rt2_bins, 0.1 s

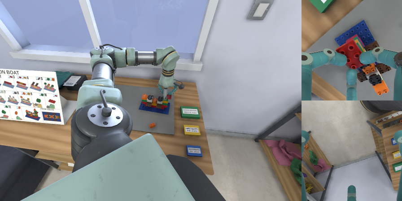R 425 -155 382, 0 0 -100, 0 100 0, 142, tips 0 -82 147, 71 41 147, -71 41 147. L 407 467 116, 2 -3 -100, -72 -69 1, 23, tips 0 22 132, 15 -9 131, -16 -10 131. Base. Head 59 46. Camera 64 69 610, 35 60 -72, 86 -51 0

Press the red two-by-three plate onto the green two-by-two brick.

0 128 128 128 128 128 128 0 128 128 128 128 128 128 128 128 128 128 128 129 128 128 128 241 128 128 128 128 128 128 128 128 128 128 128 128 128 128
